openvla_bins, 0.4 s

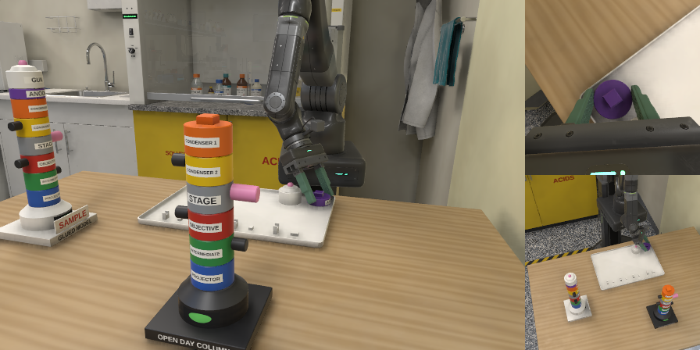R 137 48 913, 37 91 -17, -75 18 -64, 54. Base. Camera 331, 1 -96 -28

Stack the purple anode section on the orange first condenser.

122 83 100 128 144 132 103 128 128 128
